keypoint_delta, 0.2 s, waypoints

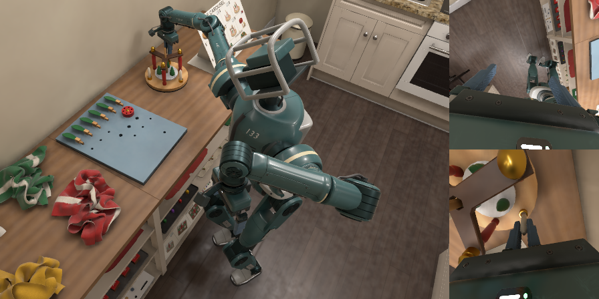R -200 1134 1533, -1 100 -1, -71 0 71, 13. L 68 783 436, 0 100 0, -43 0 90, 110. Base. Camera 1232, 6 78 62, 100 -8 0

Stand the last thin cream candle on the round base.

R500502500491500509509500491 L500500500 B500500500
